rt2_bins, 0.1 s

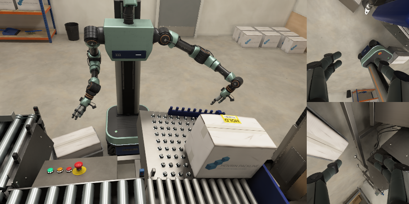R 291 -371 579, 44 -52 -73, 78 -18 60, 79, tips 0 -48 146, 12 48 147, -12 48 147. L 248 666 626, -21 -36 -91, 53 -82 20, 79, tips 0 49 145, 12 -47 147, -12 -47 147. Camera 1452 -63 1613, -77 15 -62, 14 99 7

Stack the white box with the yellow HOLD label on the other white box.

0 133 133 130 139 123 121 95 128 128 128 128 128 128 128 128 128 134 128 135 127 124 126 94 128 128 128 128 128 128 128 128 128
